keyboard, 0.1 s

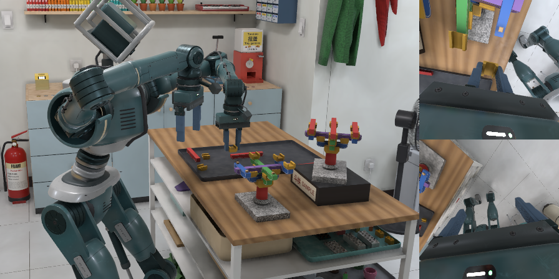R -50 408 1411, 0 100 0, -33 0 -95, 110. L 89 560 1752, 0 100 0, -95 0 -30, 30. Base. Camera 1551, 1 29 96, 100 -2 0

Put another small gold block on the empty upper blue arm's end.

L> d5 r3 s20 x5
